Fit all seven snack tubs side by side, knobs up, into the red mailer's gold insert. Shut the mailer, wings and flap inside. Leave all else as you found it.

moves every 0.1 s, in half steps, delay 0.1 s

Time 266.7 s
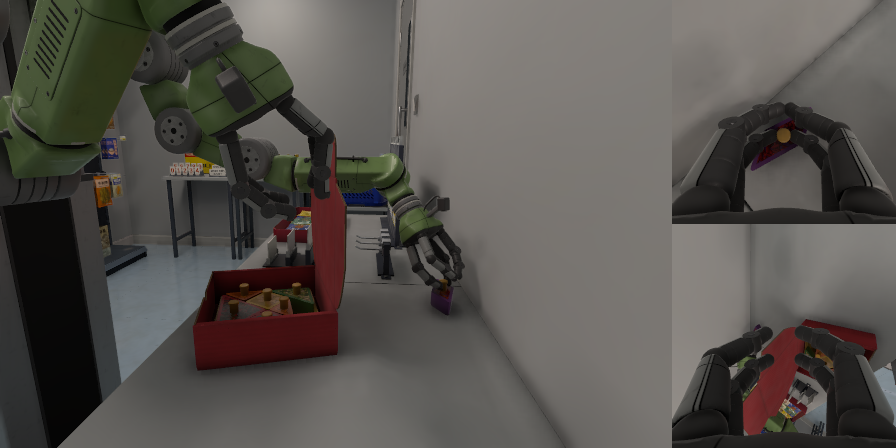C513 R489514346544585530415550483024t518480646i518520647m482520647r482480646e407507356 L554566419543575449423500436000t518507646i518494646m482486646r482514646e451511461

hold
hold
hold
hold
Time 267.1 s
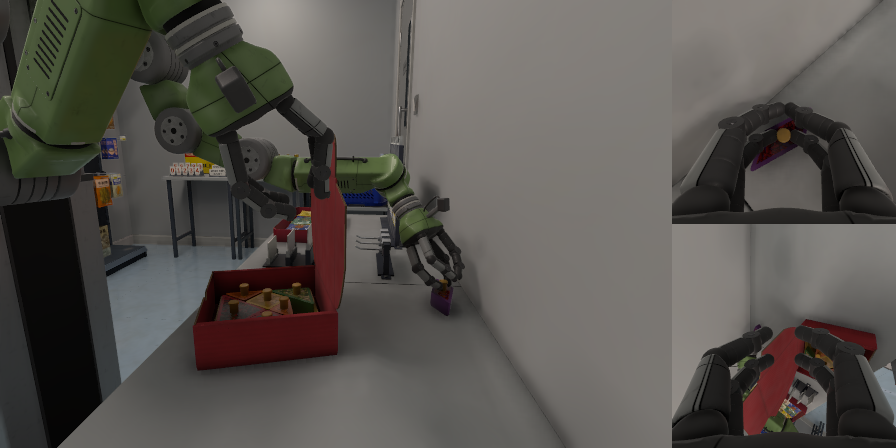C513 R489514346544585530415550483024t518480646i518520647m482520647r482480646e407507356 L554566419543575449423500436000t518507646i518494646m482486646r482514646e451511461

hold
hold
Lt500500499i500501499m500504499r500496499
Lt500506500i500495500m500500499r500500499
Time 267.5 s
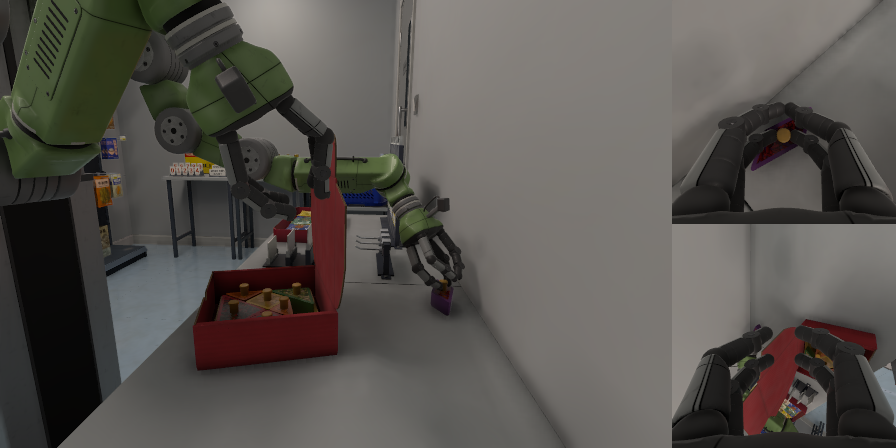C513 R489514346544585530415550483024t518480646i518520647m482520647r482480646e407507356 L554566419543575449423500436000t518507646i518494646m482486646r482514646e451511461

Lt500511501i500488501m500496500r500504500
Lt500512501i500487501m500495500r500505500
Lm500495501r500505501
Lm500497500r500503500
